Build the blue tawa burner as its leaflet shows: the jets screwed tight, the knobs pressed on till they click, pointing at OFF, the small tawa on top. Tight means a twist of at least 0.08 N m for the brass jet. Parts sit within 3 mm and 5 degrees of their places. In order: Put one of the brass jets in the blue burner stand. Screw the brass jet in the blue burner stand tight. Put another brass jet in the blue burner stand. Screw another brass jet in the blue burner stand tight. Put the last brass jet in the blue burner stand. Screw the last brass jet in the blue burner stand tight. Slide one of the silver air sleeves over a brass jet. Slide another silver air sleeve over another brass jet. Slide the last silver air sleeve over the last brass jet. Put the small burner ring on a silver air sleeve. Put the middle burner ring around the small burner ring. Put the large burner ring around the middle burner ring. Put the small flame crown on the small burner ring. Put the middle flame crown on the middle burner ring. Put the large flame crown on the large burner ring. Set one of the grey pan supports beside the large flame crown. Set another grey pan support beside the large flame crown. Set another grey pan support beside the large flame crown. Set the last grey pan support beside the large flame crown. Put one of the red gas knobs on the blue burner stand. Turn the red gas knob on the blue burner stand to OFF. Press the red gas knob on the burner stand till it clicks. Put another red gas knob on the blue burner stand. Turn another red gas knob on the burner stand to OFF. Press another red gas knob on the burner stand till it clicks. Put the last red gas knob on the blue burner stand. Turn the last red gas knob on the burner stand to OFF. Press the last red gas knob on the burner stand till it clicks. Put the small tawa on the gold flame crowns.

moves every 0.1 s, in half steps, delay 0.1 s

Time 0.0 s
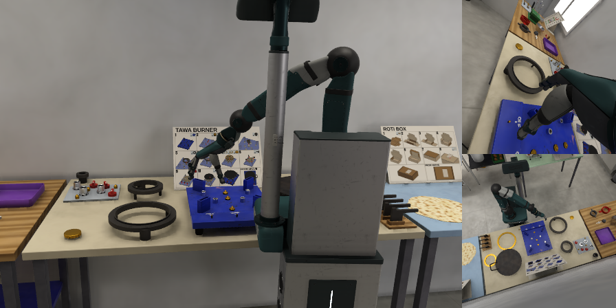C515 R479612579500600499406500534096t515488623i521606624m504606625e578512549

hold
R500496500
R500488500e500488500
R500476500e498474500
R500464500e498462500
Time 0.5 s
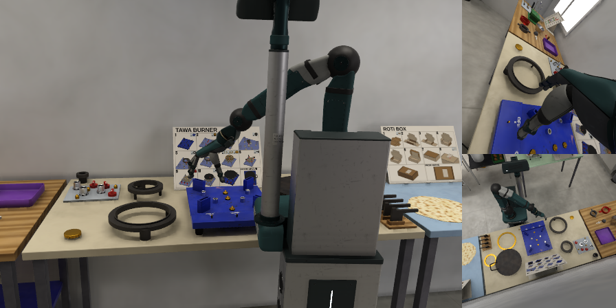C515 R479609579500600499406500534096t515488623i521606624m504606625e578509548

R500456500e502458500
R500446500e506458497
R500448500e506458499
R500456500e502458500
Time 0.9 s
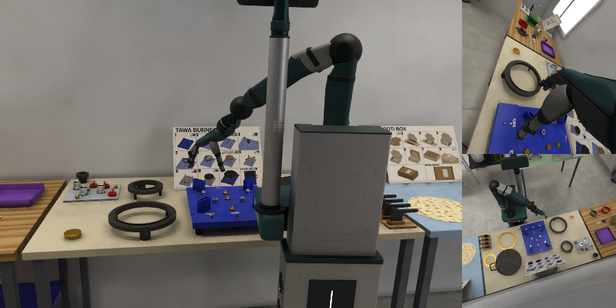C515 R479598579500600499406500534096t515488623i521606624m504606625e579500548

R500460500e500458500
R502462500e498460500
R502460500e500458500
R500458500e500458500
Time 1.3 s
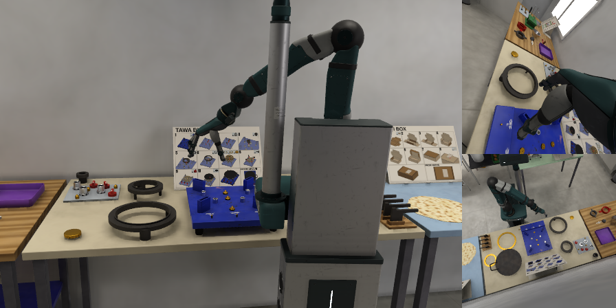C515 R479590579500600499406500534096t515488623i521606624m504606625e579491548

R500458500e500458500
R500458500e500458500
R500460500e500458500
R500460500e498458500
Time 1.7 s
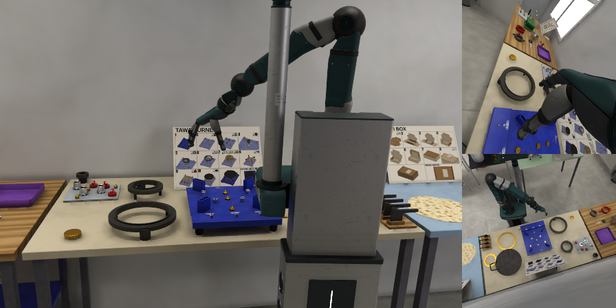C515 R479580579500600499406500534096t515488623i521606624m504606625e579482548

R500458500e500458500
R500460500e500458500
R500460500e500460500
R500462500e498460500
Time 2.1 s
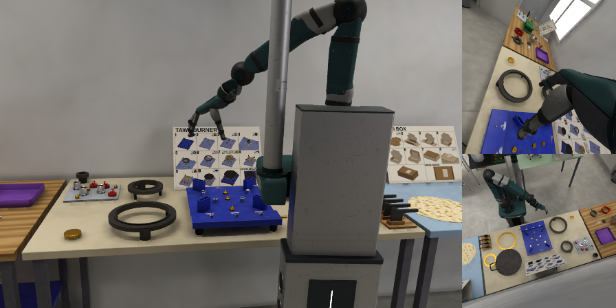C515 R479572579500600499406500534096t515488623i521606624m504606625e579474548

R500468500e494458501
R502480500e492466503
hold
R500498500
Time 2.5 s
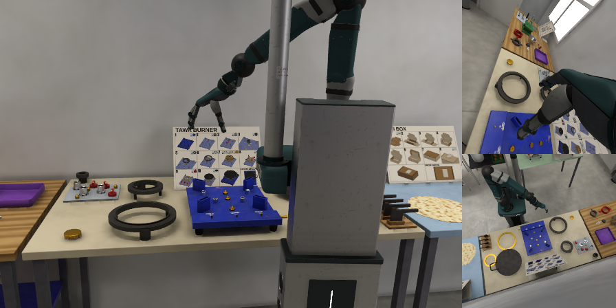C515 R479567579500600499406500534096t515488623i521606624m504606625e578467549

hold
hold
hold
R503494508492512499500
R506490517484526500500
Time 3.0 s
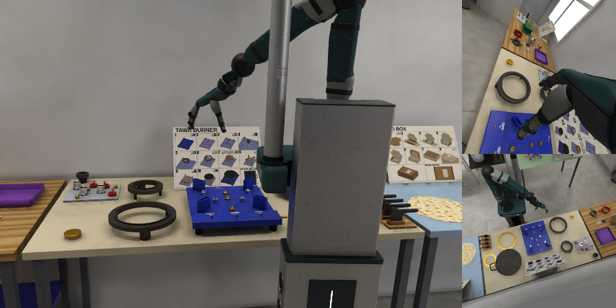C515 R479567579500600499406500535096t515488623i521606624m504606625e578467549

R508488519482532500500
R510488519482532500500
R510490519482532500500
R508490521484532500500
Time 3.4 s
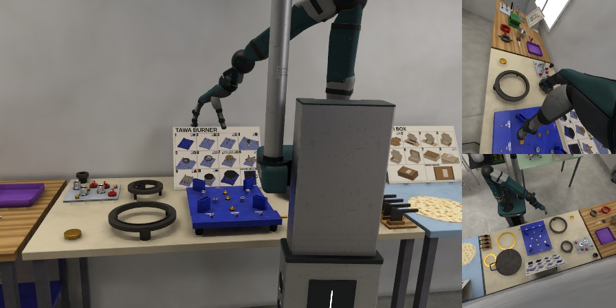C515 R481565582498599485417506555096t515488623i521606624m504606625e579467548

R508488521484530500500
R510488521484532498500
R512490519484532500500
R510490519484532500500
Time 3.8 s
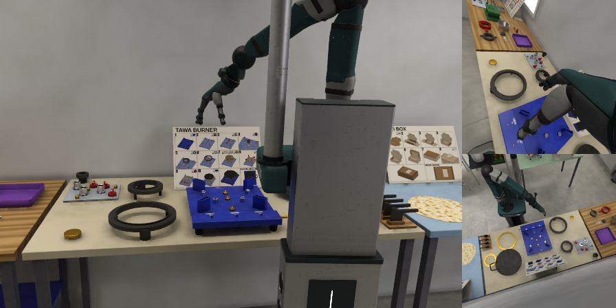C515 R483562586493596474432515572096t515488623i521606624m504606625e579467547

R510488519484532500500
R510488521484532500500
R512490521486532501500
R512490519486532501500
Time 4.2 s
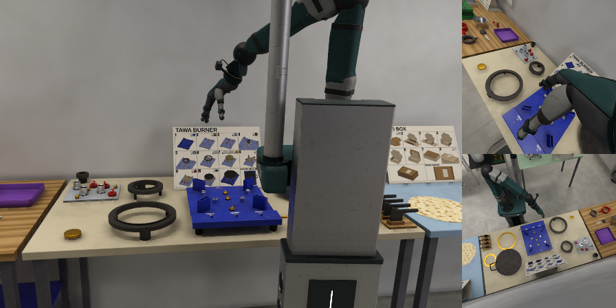C515 R484560589486593466449522583096t515488623i521606624m504606625e579467547

R512488519486532501500
R510488519486532501500
R510490519486532501500
R512490519486534501500
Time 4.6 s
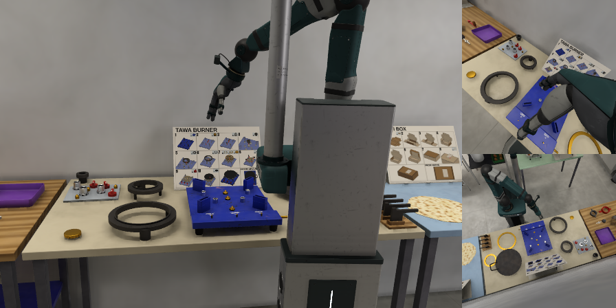C515 R486557593475588460472533590096t515488623i521606624m504606625e580467546

R512490517486534501500
R512490517486532501500
R512490517486532499500
R512488519486534501500
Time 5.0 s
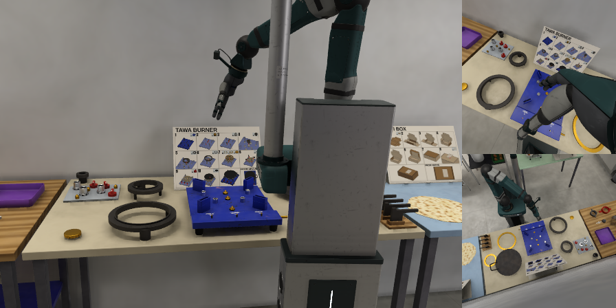C515 R488555596464584459495543590096t515488623i521606624m504606625e580467545

R510488519488534501500
R510488517488532501500
R512490517488532499500
R512490517488534499500
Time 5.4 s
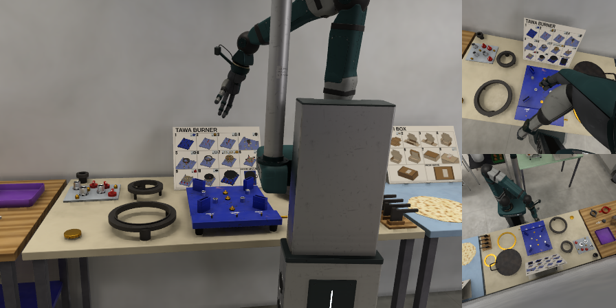C515 R489553599455580460514550585096t515488623i521606624m504606625e579467545

R510488517488534501500
R510488515488534501500
R512488517488534499500
R512488517488534499500
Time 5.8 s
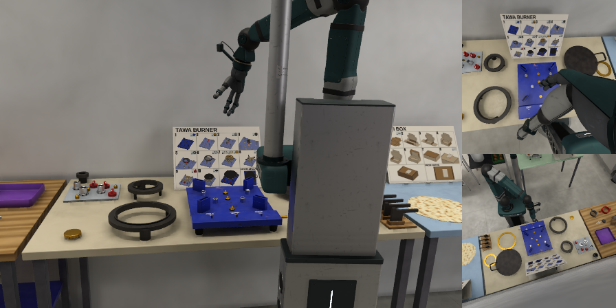C515 R491550603445576467537558572096t515488623i521606624m504606625e579467545

R510490515490534499500
R510490515490534499500
R510488517490534499500
R510488517490534499500
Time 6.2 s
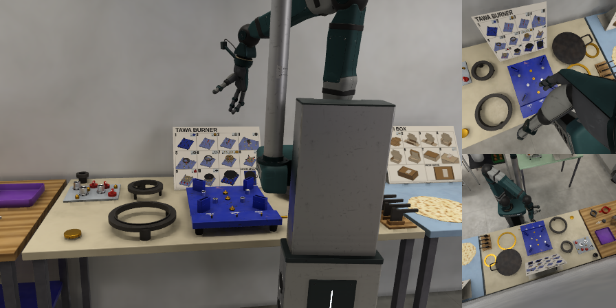C515 R493547607438574476554563555096t515488623i521606624m504606625e578467545

R510488515490534499500
R508488515490534497500
R508488515490534497500
R508488517490534497500
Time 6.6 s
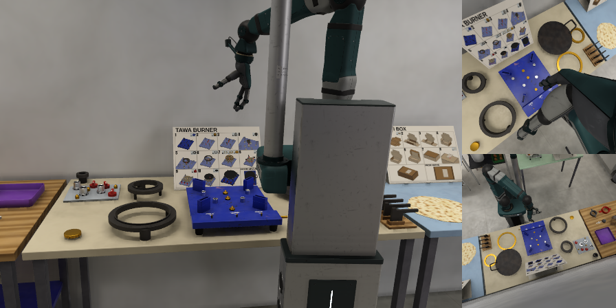C515 R495545611434574488567566535096t515488623i521606624m504606625e576467547

R510486515492534497500
R510486515492534497500
R508488515492536497500
R506488515492536497500
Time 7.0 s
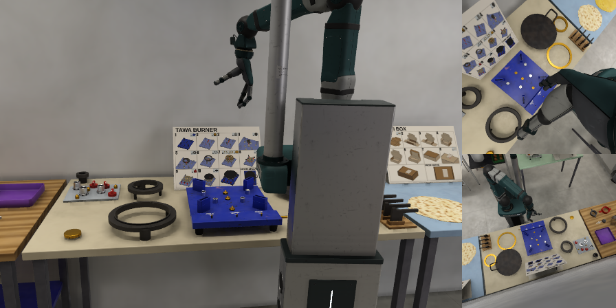C515 R497542614434575499574566515096t515488623i521606624m504606625e575467548

R506486515492534497500
R508486515492534495500
R508488515492536495500
R506488515494536495500
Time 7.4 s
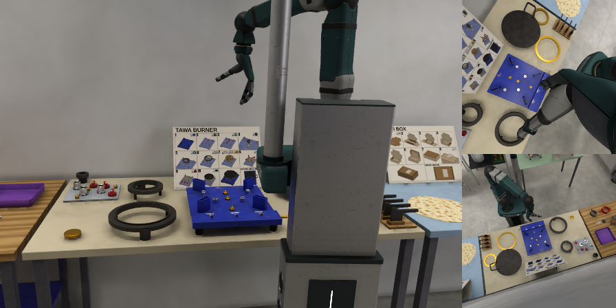C515 R499539618438577513576563488096t515488623i521606624m504606625e572467550

R506486515494534495500
R506488515494532495500
R503494510496520498500
R502498504
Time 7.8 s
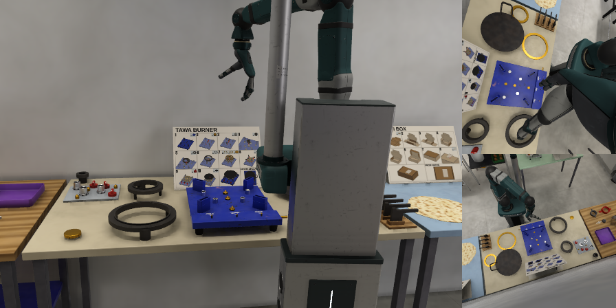C515 R501537621444580524573560469096t515488623i521606624m504606625e570467552

hold
R500498498500500500500
R500500500
hold
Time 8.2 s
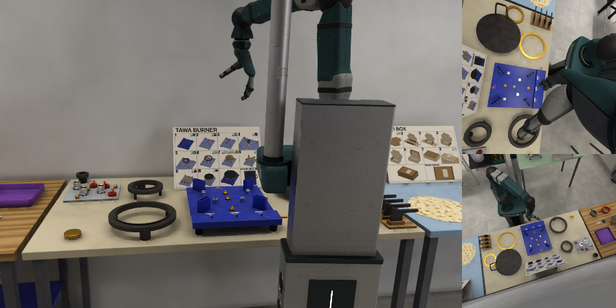C515 R501536622445580525573560466096t515488623i521606624m504606625e570467553

B499500503
B497500509
B495500516
B493500523
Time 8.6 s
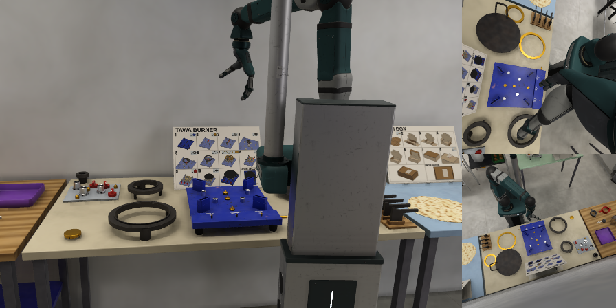C515 R500537621445580524573560467096t515488623i521606624m504606625e569467552

B491500529
B489500536
R498498498 B487500541
B485499547
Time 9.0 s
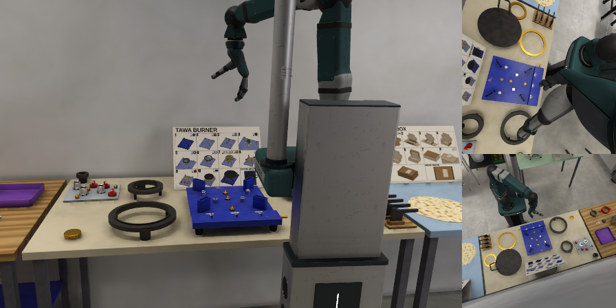C515 R492537609443580519576560475096t515488623i521606624m504606625e568467547

R500500498 B484499553
B482499557
B481499561
B479499566
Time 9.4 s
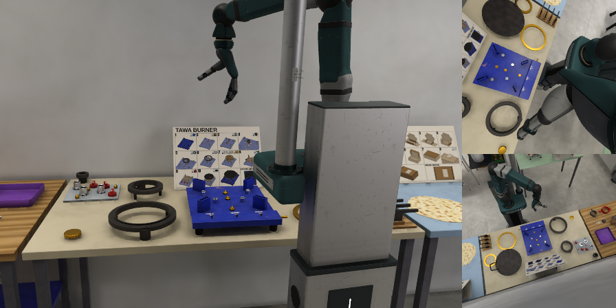C515 R483537591441580511579560485096t515488623i521606624m504606625e567467541

R500500498 B478498571
B477498575
B476498577
B475498578
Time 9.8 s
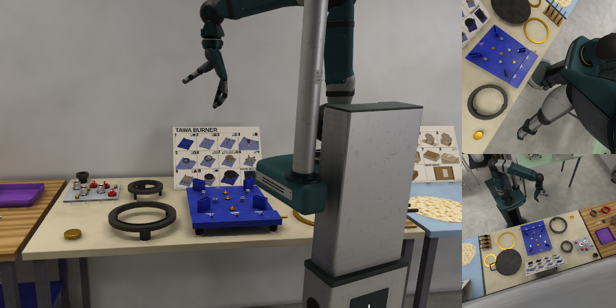C515 R475537561440580498580560502096t515488623i521606624m504606625e567467530

B474498581
B474498583
B473498585
B473498586
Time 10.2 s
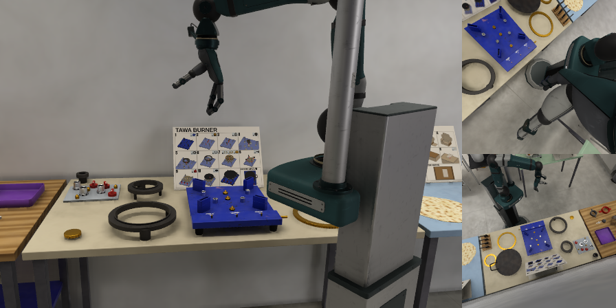C515 R473537526442580484577560522096t515488623i521606624m504606625e570467518

B473498585
B474497585
B474497585
B474497582
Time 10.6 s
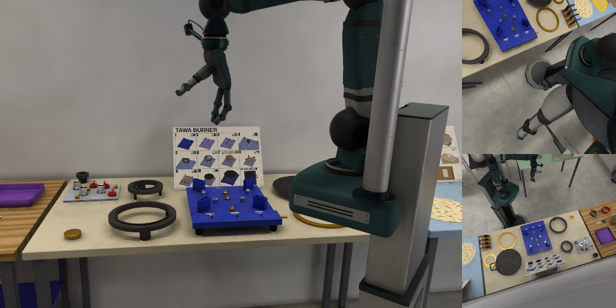C515 R481537489448580470569560541096t515488623i521606624m504606625e576467507

B474498578
B475498577
B476498576
B478498573
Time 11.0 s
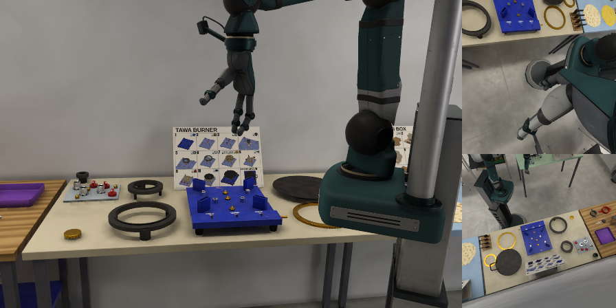C515 R499537454459580457555560558096t515488623i521606624m504606625e587467496

B479498569
B480498564
B481498560
B483498555
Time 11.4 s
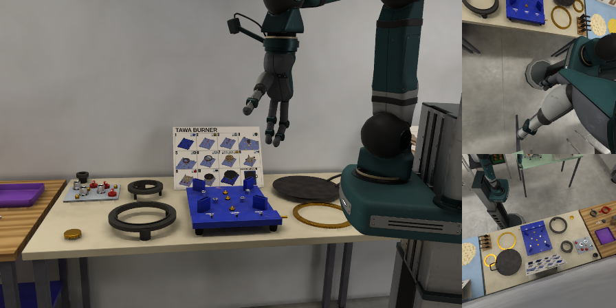C515 R518537432468580449543560568096t515488623i521606624m504606625e596467491

B484498550
R498500502 B486499544
B488499537
B490499533
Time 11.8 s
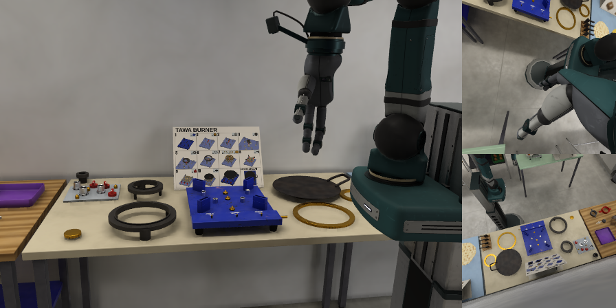C515 R532537420475580445533560573096t515488623i521606624m504606625e601467489

B492499527
B494499521
R498500502 B496499515
B498499508
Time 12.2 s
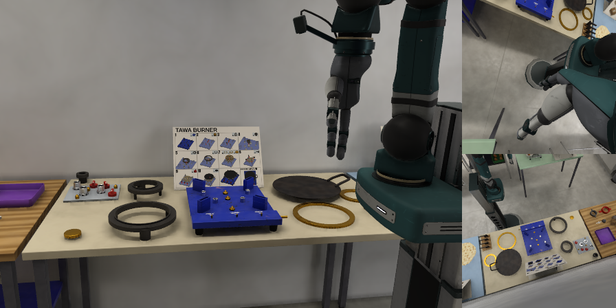C515 R542537414480580444527560575096t515488623i521606624m504606625e605467488

B502499503
B509499501
B517499502
B526499505
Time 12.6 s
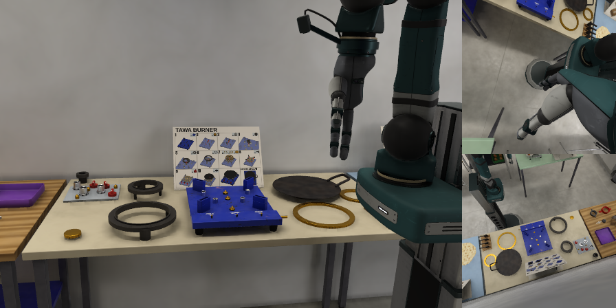C515 R541537413480580443527560575096t515488623i521606624m504606625e602467488

B534500507
B542500509
B549500508
B555500507
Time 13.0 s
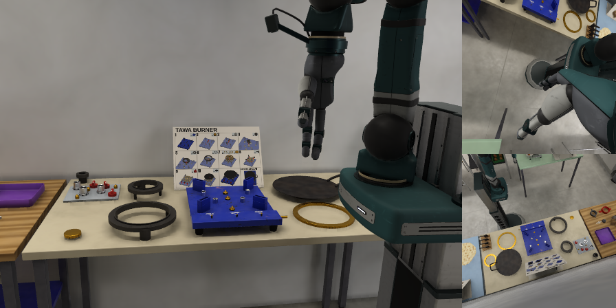C515 R528537412480580444527560575096t515488623i521606624m504606625e590467487

B559501507
B564501507
B568501506
B570501504
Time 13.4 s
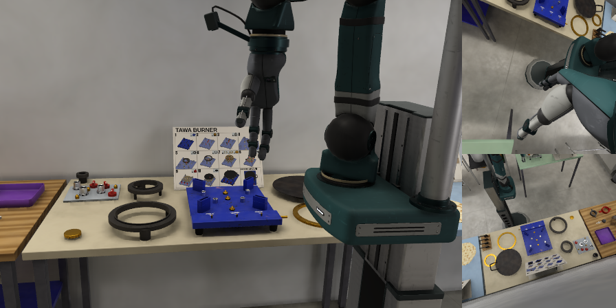C515 R503537409480580443527560575096t515488623i521606624m504606625e565467484

B571502504
B572502503
B571501501
B569501499
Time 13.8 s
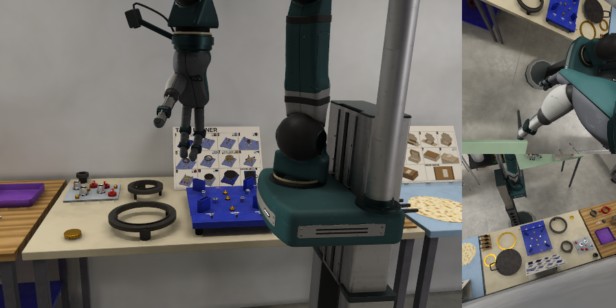C515 R473537405480580443526560576096t515488623i521606624m504606625e535467480

B565501500
B560501499
B555501498
B550501498
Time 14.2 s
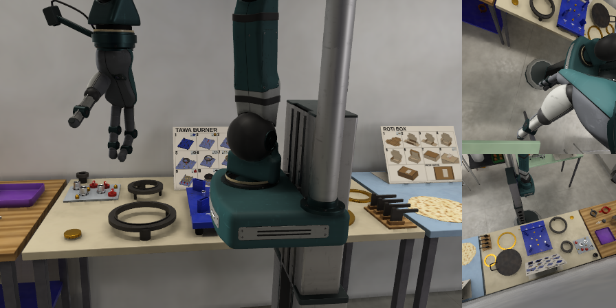C515 R442537401481580443526560576096t515488623i521606624m504606625e501467476

B543501498
B536501498
B528501498
B520501498
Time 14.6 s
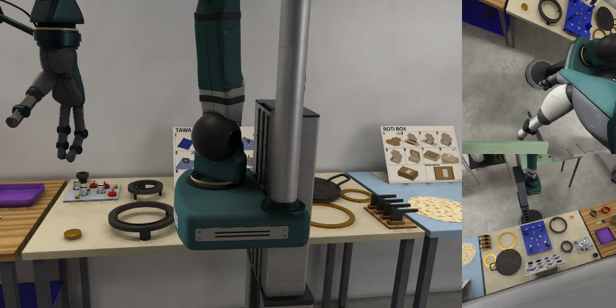C515 R424537399481580443526560576096t515488623i521606624m504606625e485467474

B511501498
B504501497
B502501494
B505501488
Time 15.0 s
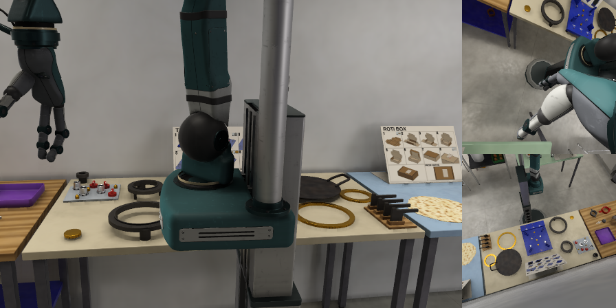C515 R420537399480580443527560575096t515488623i521606624m504606625e482467474

B509501479
R494500501 B513501470
B516500462
B519500454
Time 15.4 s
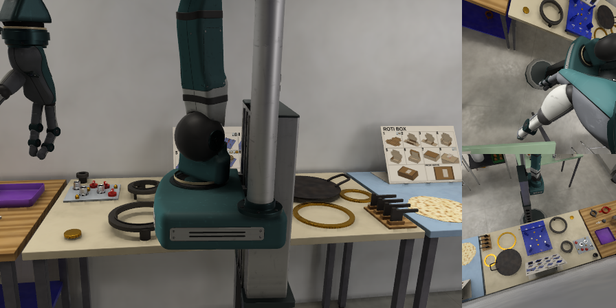C515 R410537404477580445531560574096t515488623i521606624m504606625e477467475

B522500448
R498500502 B525499441
B527499433
B529498428
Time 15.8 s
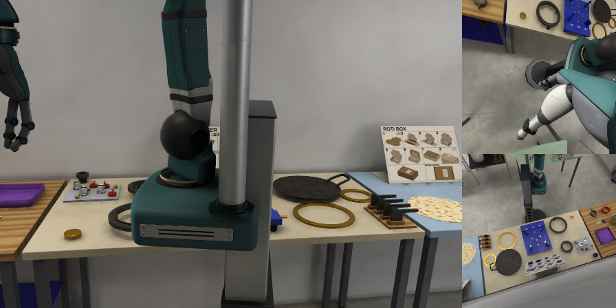C515 R391537418469580449542560568096t515488623i521606624m504606625e466467478

R500500502 B531498423
B533498420
B534497417
B536497413
